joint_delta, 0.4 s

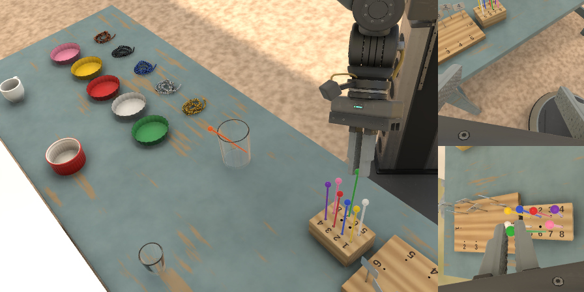R joints -51 141 40 129 -53 -30 31, 552 -327 207, 62 -9 -77, -54 -77 -34, 10. L joints 85 35 -63 126 -65 5 -90, 445 29 288, 7 -73 -68, -99 3 -14, 110. Torso joints 735. Camera 1066 -449 834, -66 -15 -73, -9 99 -12

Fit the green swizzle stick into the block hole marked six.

R484498501480518488475490 L500500500500500500499500
